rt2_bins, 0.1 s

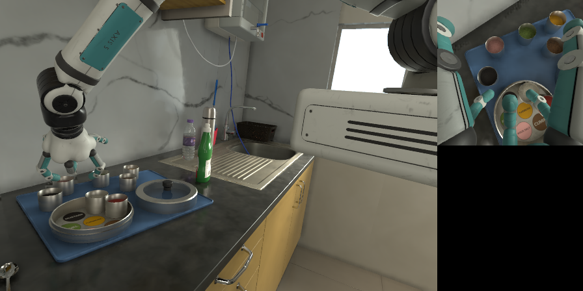R 691 320 966, 52 -21 -83, -84 -30 -45, 104, tips 0 -118 127, 112 -36 130, 24 33 147, 12 -17 93, -39 -13 147. Base. Camera 7 502 1204, 68 -70 -22, -70 -71 9

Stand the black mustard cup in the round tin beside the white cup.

0 140 137 127 129 127 130 87 128 128 128 128 128 128 128 128 128 128 128 128 128 128 128 128 128 128
